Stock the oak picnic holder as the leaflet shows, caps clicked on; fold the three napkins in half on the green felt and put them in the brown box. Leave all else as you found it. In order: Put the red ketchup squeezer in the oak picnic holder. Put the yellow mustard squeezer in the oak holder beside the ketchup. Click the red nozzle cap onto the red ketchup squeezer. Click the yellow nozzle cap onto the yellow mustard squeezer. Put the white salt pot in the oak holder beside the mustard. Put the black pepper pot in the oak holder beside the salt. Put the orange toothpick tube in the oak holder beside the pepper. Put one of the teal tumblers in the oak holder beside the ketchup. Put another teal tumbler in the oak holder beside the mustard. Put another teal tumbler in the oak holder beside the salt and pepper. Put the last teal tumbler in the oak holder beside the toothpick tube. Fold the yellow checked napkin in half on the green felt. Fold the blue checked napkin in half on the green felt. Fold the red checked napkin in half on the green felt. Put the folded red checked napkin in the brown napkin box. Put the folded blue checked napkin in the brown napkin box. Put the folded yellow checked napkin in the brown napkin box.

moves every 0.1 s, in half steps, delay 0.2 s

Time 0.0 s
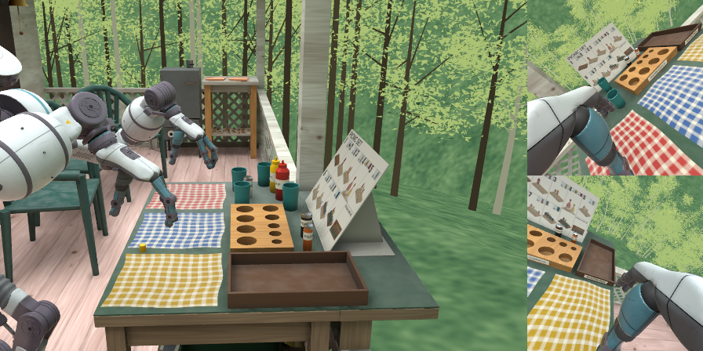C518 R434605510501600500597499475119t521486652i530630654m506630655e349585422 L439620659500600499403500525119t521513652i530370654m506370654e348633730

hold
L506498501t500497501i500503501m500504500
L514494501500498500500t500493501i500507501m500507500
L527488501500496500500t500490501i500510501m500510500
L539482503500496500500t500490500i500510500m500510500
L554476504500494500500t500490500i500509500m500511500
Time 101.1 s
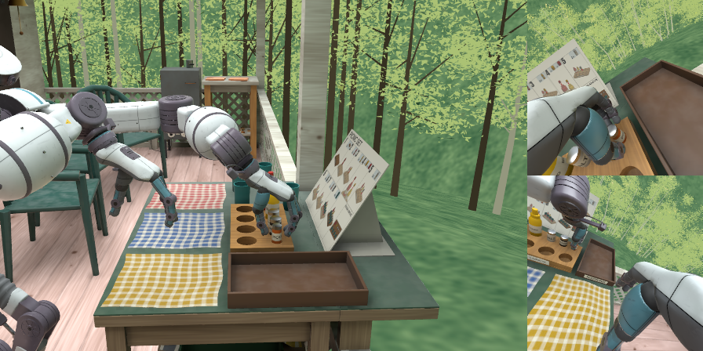C518 R434606510501600500597499475119t521486652i530630654m506630655e349585422 L511634554502600499400502492041t521473653i534411655m509411654e429578656

L500464500t500511500i500490500m500490500
L500454500t500511500i500490500m500490500
L494448501500502500500t500511500i500490500m500489500e497474505
L475448511500506500500i500493500e492468522
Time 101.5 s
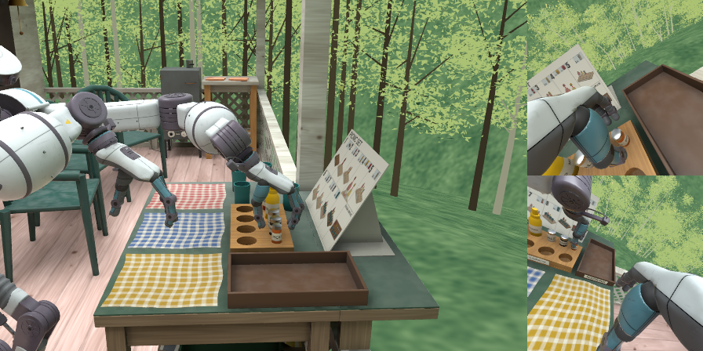C518 R434606510501600500597499475119t521486652i530630654m506630655e349585422 L511627554502600498400502492065t521485653i534399655m509399654e429575656

L453454521500512500500
L434472530500516502500
L425488534503518504500
L424496538503520504500e472498572
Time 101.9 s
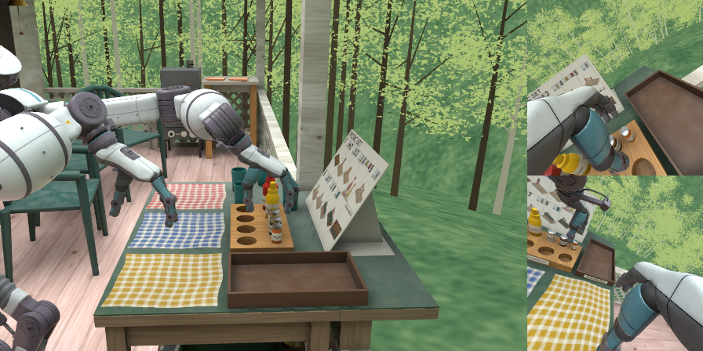C518 R434605510501600500597499475119t521486652i530630654m506630655e349585422 L502618558502600499400502500079t521492653i534392655m509392654e426570665

L424496542501520504500e467496577
L433496555501522504500e462502582
L445496567501524504500e457506585
L463498578501524504500e449510591
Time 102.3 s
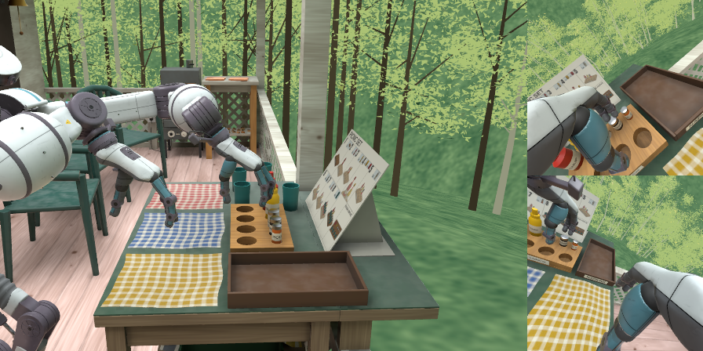C518 R434606510501600500597499475119t521486652i530630654m506630655e349585422 L486617568501600500401501516079t521492653i534392655m509392654e419570681

L477500584500524502500e446510585
L484502588500524502500e444514581
L487502588498522502500e441512578
L489502587498522502500
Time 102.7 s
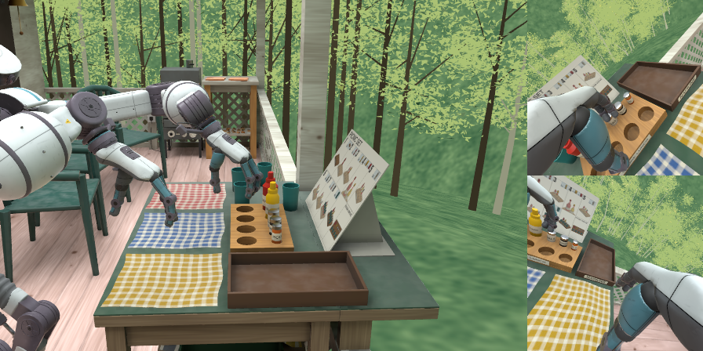C518 R434605510501600500597499475119t521486652i530630654m506630655e348584422 L480616585501600500406501533079t521492653i534392655m509392654e408572699

L489500587498522502500
L488500590500522502500
L488500590500522502500
L491500587500522502500
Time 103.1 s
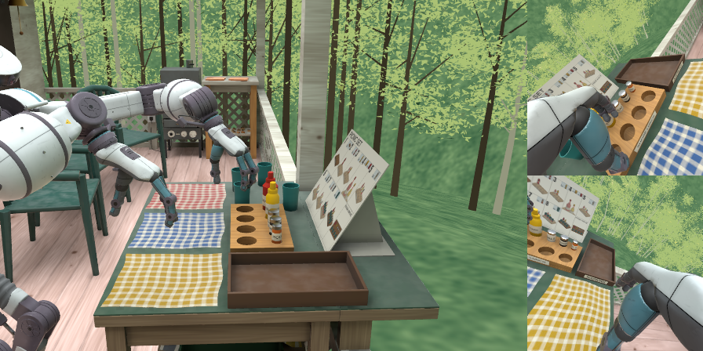C518 R434605510501600500597499475119t521486652i530630654m506630655e349585422 L477616604501600500412501548079t521492653i534392655m509392654e394576715

L495502586500524502500e440506550
L502506587500522502500e446504540
L509506586498516502500e457508530
L521510584498512502500e467508522
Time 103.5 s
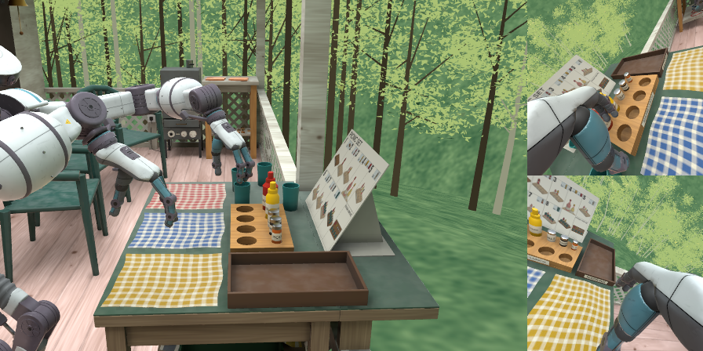C518 R434606510501600500597499475119t521486652i530630654m506630655e349585422 L476617623501600500422501563079t521492653i534392655m509392654e382578725

L531518580500510500500e478508514
L532530565500510500500e487506508
L526542552500508502500e491510506
L516550530e496512503
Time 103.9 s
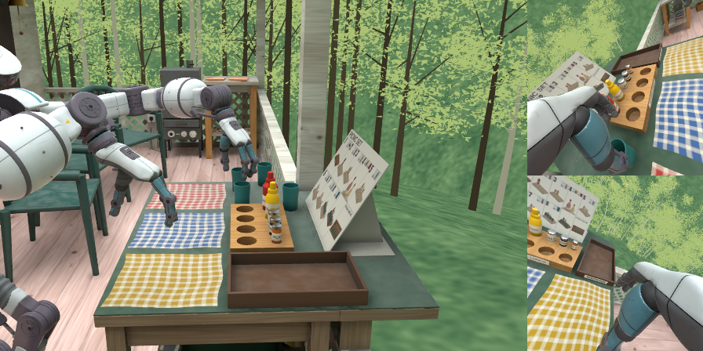C518 R434606510501600500597499475119t521486652i530630654m506630655e349585422 L482621640500600499428501569079t521492653i534392655m509392654e376580729

L506554511e496510503
L500548500
L500538498
L500526500
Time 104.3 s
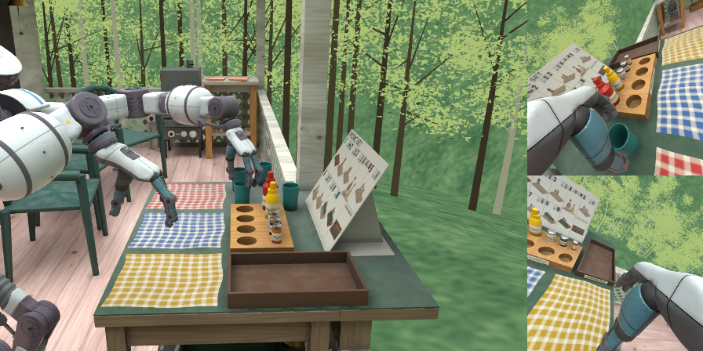C518 R434606510501600500597499475119t521486652i530630654m506630655e349585422 L484631644500600499429500571079t521492653i534392655m509392654e375582729

L500516500
L498508500
hold
L500500500
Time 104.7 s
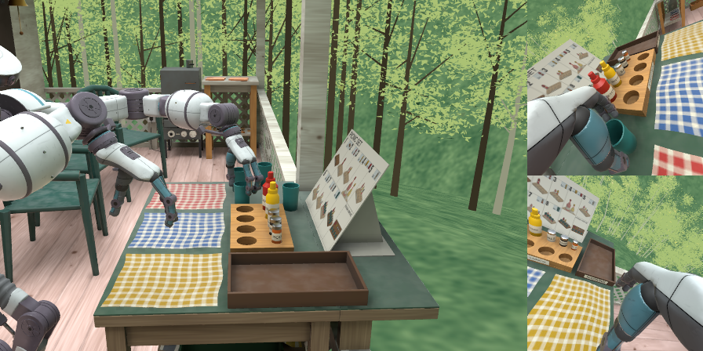C518 R434606510501600500597499475119t521486652i530630654m506630655e349585422 L484635643500600500429500570079t521492653i534392655m509392654e375583729

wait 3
Lt500494500i500503500m500504500
L498500502t500490500i500506500m500507500
Lt500488500i500509500m500510500
Lt500488500i500510500m500510500
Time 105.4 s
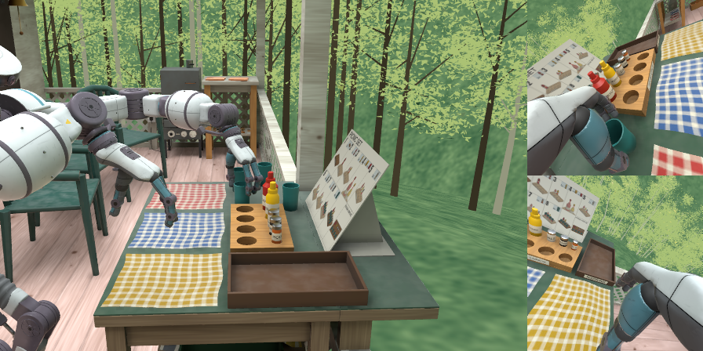C518 R434606510501600500597499475119t521486652i530630654m506630655e349585422 L484635644500600500429500570071t521487653i534395655m509395654e375583729

Lt500490500i500511500m500511500
Lt500502500i500501500m500501500
Lt500497499i499501499m500502499
Lt501490498i499503499m500504498
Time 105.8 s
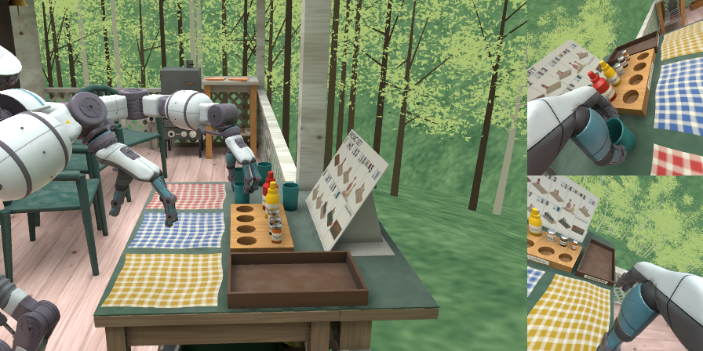C518 R434606510501600500597499475119t521486652i530630654m506630655e349585422 L483635644500600500429500570054t521479653i534405655m509404655e375583730

Lt501485498i499507499m500507498
hold
Lt501486498i500509499m500509498
hold
hold
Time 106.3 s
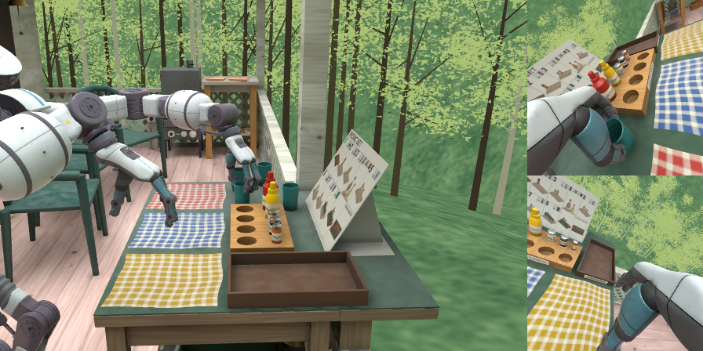C518 R434606510501600500597499475119t521486652i530630654m506630655e349585422 L483635644500600500429500570049t522476653i534407654m509406654e375583730

Lt500485498i499508499
hold
hold
L500494500
L500486500
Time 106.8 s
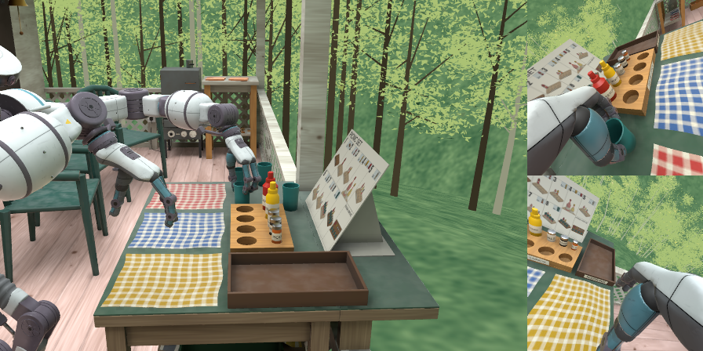C518 R434606510501600500597499475119t521486652i530630654m506630655e349585422 L483635644500600500429500570049t521476653i534407654m509406654e375583730

L500476500
L500468500
L502456500
L501448496
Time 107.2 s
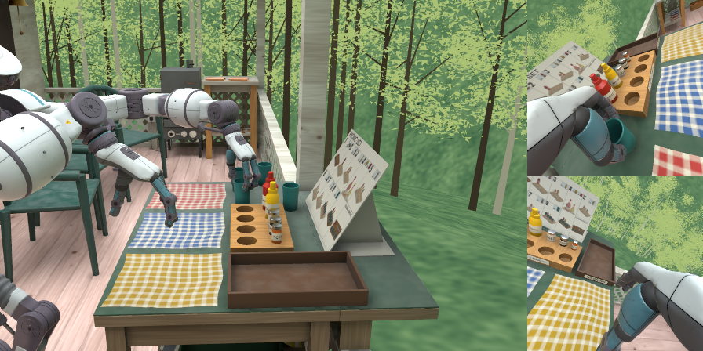C518 R434606510501600500597499475119t521486652i530630654m506630655e349585422 L483631644500600500429500570049t521476653i534407654m509406654e375582730

L501448486
L503454471
L504468455
L504484442500502500500e533488478
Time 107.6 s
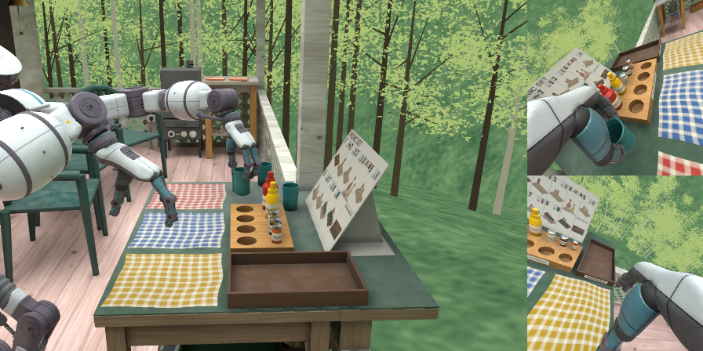C518 R434605510501600500597499475119t521486652i530630654m506630655e349585422 L484620641500600499429500570049t521476653i534407654m509406654e377580728

L505494438e534488475
L505498438e534492475
L505500438
L505500438498502500500
